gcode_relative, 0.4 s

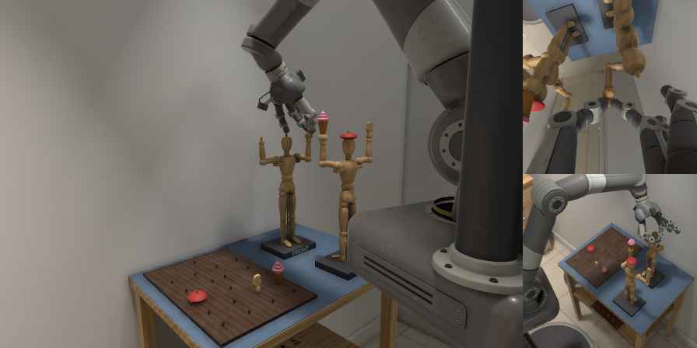R 665 -54 396, 10 -56 -82, 100 5 9, 1, tips 0 -15 175, 30 94 176, 0 10 178, -30 96 176. Camera -278 472 454, 91 -36 -19, -37 -93 -3

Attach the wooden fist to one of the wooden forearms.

G91 G1 X0.1 Y0.2 Z-1.8 A0.0 B0.0 C0.0 S0.0
M100 (thumb) 0.0 -5.1 2.1
M100 (middle) 0.0 10.6 4.9
